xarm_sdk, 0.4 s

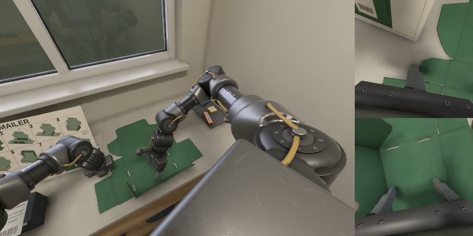R 426 -194 787, 8 34 -94, 97 -23 0, 90. L 577 -28 785, 27 -7 -96, -23 -97 1, 0. Base. Camera 106 -56 1469, 51 -49 -71, -69 -72 0
right.set_servo_cartesian([425.5, -193.6, 787.3, 180.0, -20.2, 76.7])
right.set_gripper_position(692)
left.set_servo_cartesian([577.1, -28.1, 785.3, 179.5, -15.9, -13.2])
left.set_gripper_position(0)
base.move(0.0, 0.0, 0.0)

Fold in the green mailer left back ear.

right.set_servo_cartesian([425.6, -193.7, 775.4, 179.9, -20.0, 76.8])
right.set_gripper_position(694)
left.set_servo_cartesian([575.8, -39.9, 780.7, 179.4, -15.9, -13.2])
